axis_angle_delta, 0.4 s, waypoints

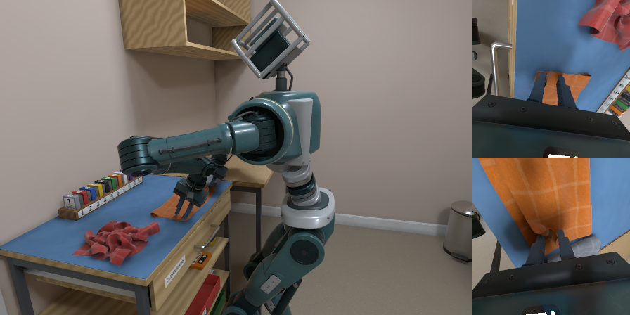R 387 -150 828, 46 0 -89, 89 3 46, 25. L 358 131 828, 45 1 -89, 89 4 45, 23. Base. Camera -139 973 1303, 31 -91 -27, -95 -31 -2

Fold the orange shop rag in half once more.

right position: -3.8 -0.8 1.4; rotation: -0.01 1.00 0.00 9.7; gripper: 2.9
left position: -3.0 0.0 1.7; rotation: 0.01 0.99 -0.16 9.5; gripper: 3.0
base: 0.0 0.0 0.1
